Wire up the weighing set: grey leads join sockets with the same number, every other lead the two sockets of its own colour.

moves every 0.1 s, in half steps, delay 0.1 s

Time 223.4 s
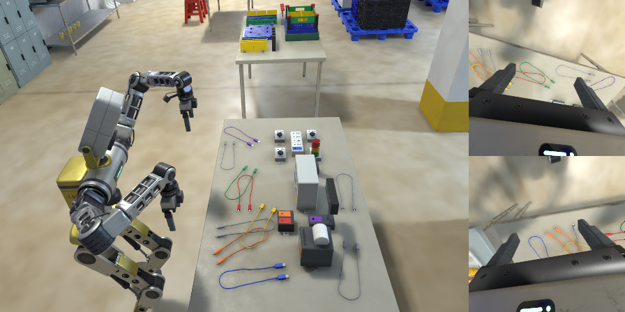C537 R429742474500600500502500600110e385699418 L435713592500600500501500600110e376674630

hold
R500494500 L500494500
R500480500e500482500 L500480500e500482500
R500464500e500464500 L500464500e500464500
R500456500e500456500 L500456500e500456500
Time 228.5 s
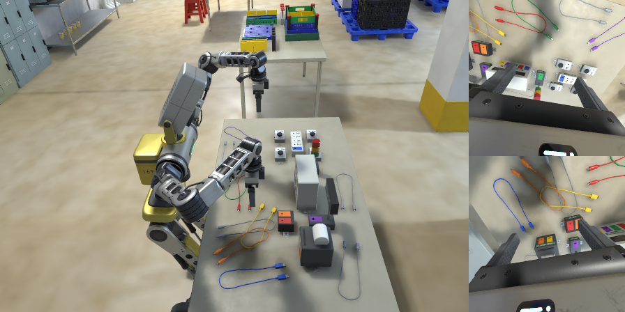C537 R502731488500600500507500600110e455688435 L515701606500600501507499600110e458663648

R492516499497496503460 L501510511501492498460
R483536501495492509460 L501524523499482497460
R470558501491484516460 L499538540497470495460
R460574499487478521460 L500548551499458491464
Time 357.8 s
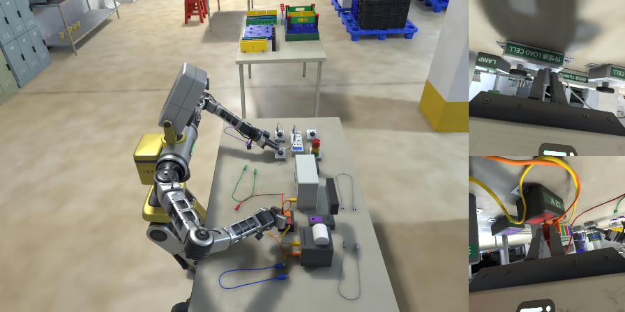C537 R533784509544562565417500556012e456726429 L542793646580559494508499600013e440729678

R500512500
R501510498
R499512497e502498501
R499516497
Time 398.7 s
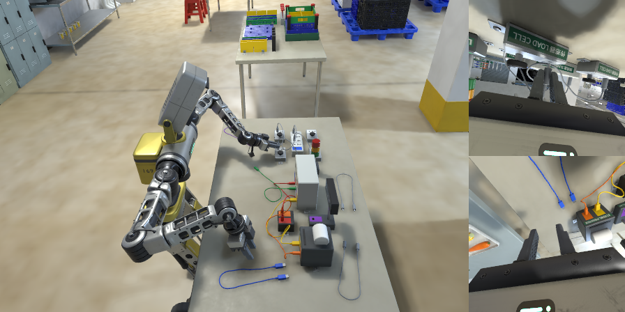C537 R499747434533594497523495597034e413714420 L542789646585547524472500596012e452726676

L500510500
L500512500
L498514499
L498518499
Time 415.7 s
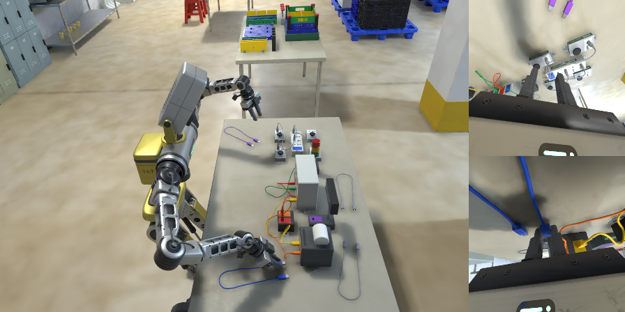C537 R525796459561579507489500599016e434727422 L515746653533594498560481578034e433716680

R498410499
R498408499
R497410501
R499414502
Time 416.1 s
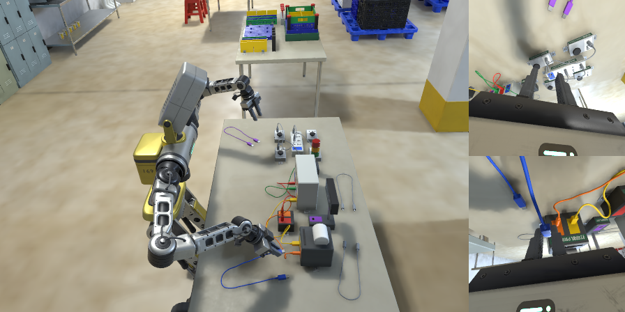C537 R524780458561579507489500599016e429722420 L515746653533594498560481578034e433716680

R500432500
R500452500
R500476500
hold
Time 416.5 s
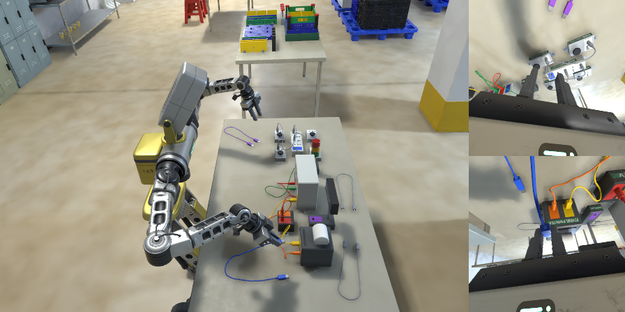C537 R524764459561579507489500599016e427719420 L515746653533594498560481578034e433716680

R500500500
hold
B500500501
B499500509
B497500524
R501500503 L497500501 B495500542
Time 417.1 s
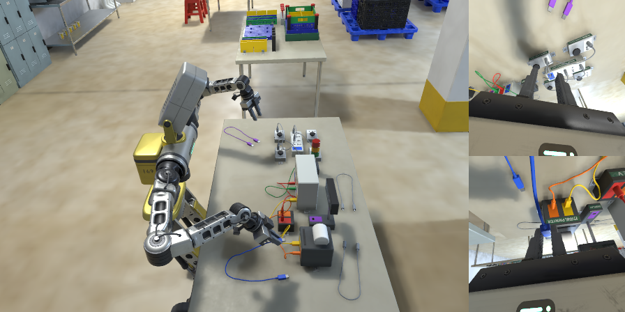C537 R525764460561579507488500599016e428719420 L514746654533594498559481578034e432716680

L497500503 B493500556
L497500503 B492499564
B491499566
R502500501 B492500564
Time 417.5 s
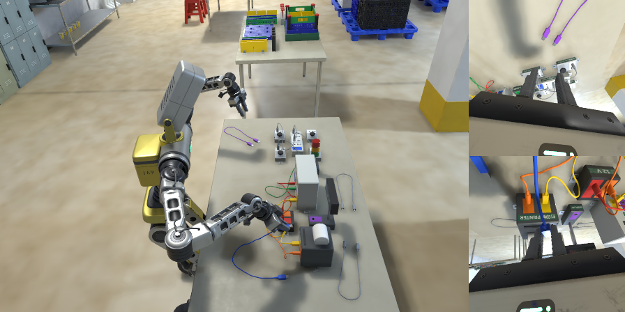C537 R535764478559579517473500596016e445719424 L494746669533594503546481587034e409716681

B493500556
R500500500 B495500544
B497500528
L503500499
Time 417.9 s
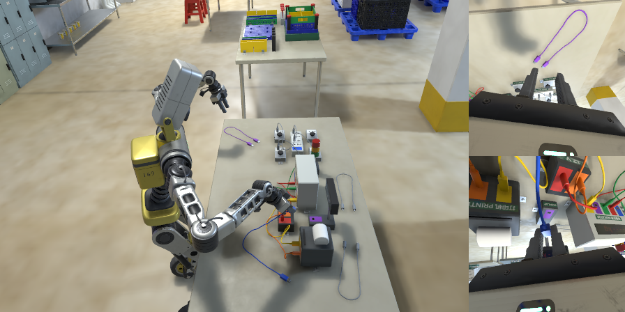C537 R542764500556579526457500590016e463719432 L470746681532594508531481593034e384716679

R499500497 L504502499
hold
hold
R500500500
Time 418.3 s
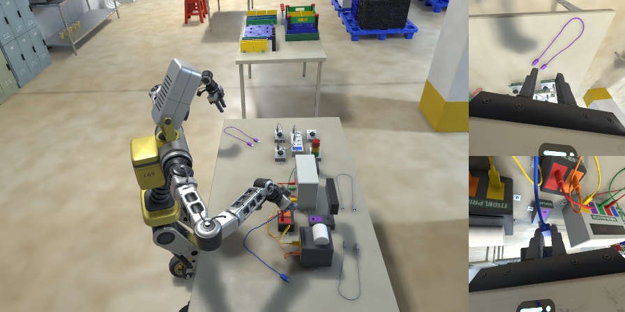C537 R543764502555579527456500590016e465719432 L468747682532594509529481594034e381716678

hold
hold
R497498501
R485490508
R469478517
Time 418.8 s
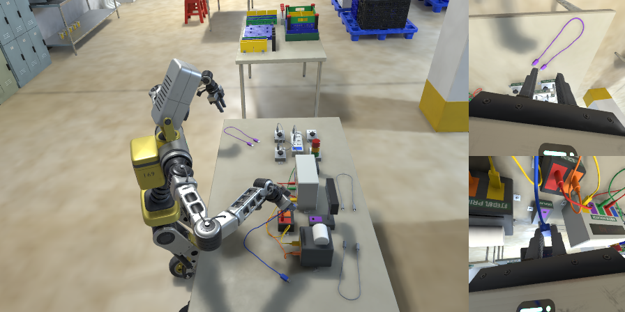C537 R542763502555579527456500590016e465719432 L468747682532594509529481594034e381716678

R448464537500504500500
R435456556499508502500
R436458578499512502500
R448466594499514502500
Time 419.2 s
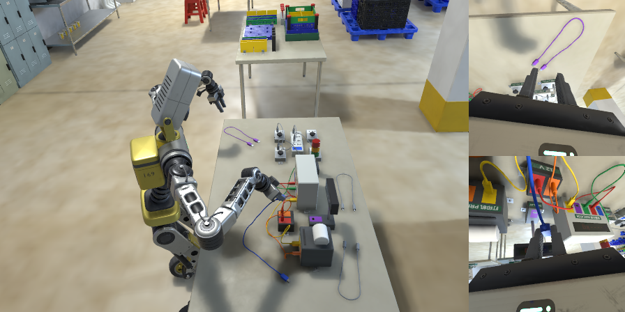C537 R531755511556579525459500591016e466718433 L468747682532594509529481594034e381716678

R464480608499516502500
R477492614500518500500e626512616
R491508615500520500500
R504518615500520500500
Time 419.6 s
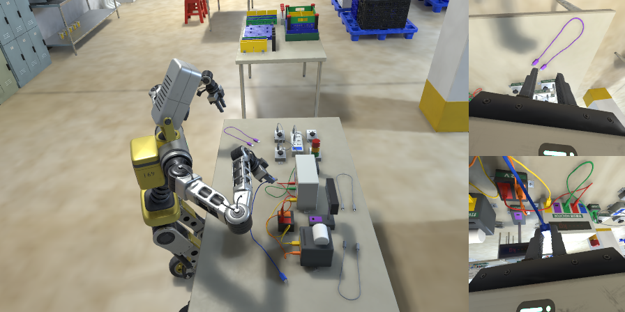C537 R524752534558579517471500596016e489722450 L468746682532594509529481594034e381716678

R515532613500520500500
R523540609500520500500
R529552602502518501500e530520620
R534562595503518499500
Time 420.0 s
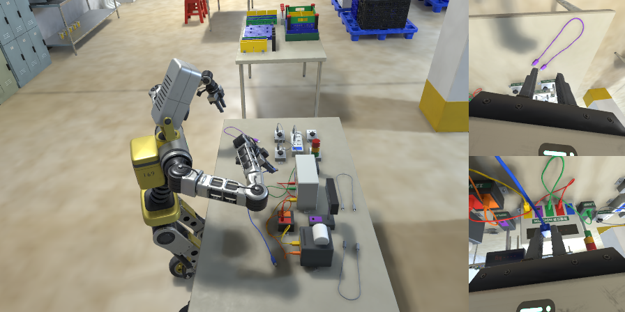C537 R527759558560580508487501599016e505726480 L468747682532594509529481594034e381716678

R541570585501518498500
R544578576501516498500
R546586566501514498500
R545588555501512498500
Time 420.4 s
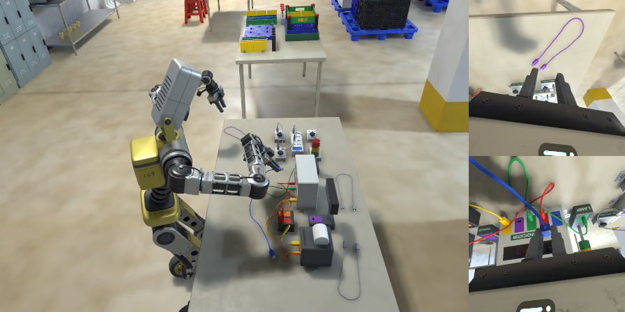C537 R536775576562579499500501600016e507733502 L468747682532594509529481594034e381716678

R540582539503510499500
R530570523503506499500e487524532
R522552511
R513536504500500500500
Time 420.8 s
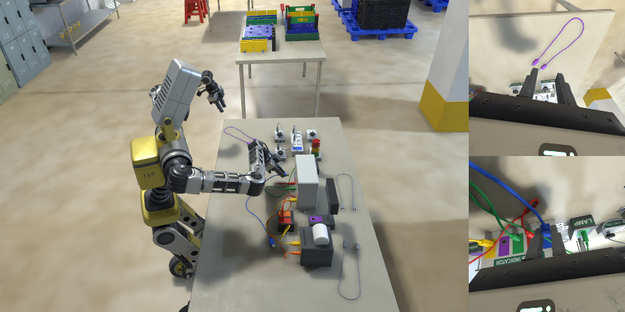C537 R543791583562578495507500600016e503740514 L468747682532594509529481594034e381716678

R506520500
hold
hold
hold
R503500499
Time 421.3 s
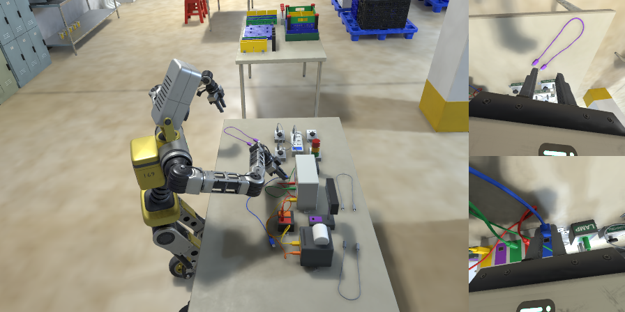C537 R545794584562578495507500600016e503742515 L468747682532594509529481594034e381716678

R505500497
R508498494
R508498494
R508498494
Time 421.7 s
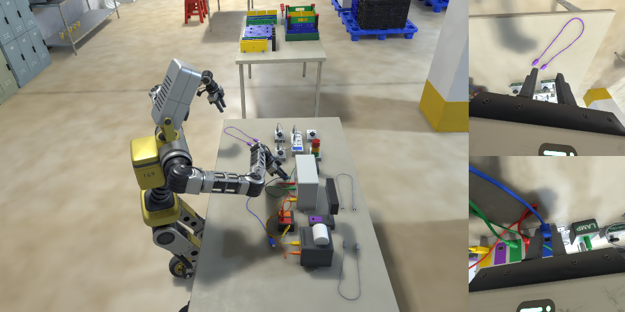C537 R546794583562578495507500600016e503742515 L468747682532594509529481594034e381716678

R509498492
R509496492
R508496494
R508498496
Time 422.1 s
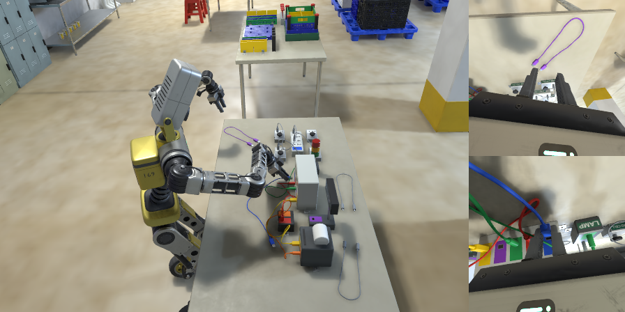C537 R548793581562578495507500600016e503741513 L468747682532594509529481594034e381716678

R509500497
R511500497
R511500499
R511500499
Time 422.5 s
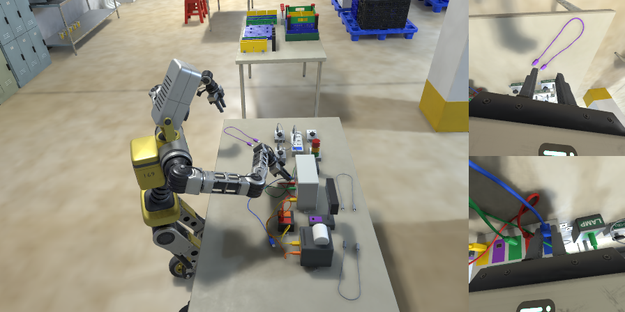C537 R549793581562578495507500600016e503741513 L468747682532594509529481594034e381716678

R511498499
R511500499
R513500498
R515500499
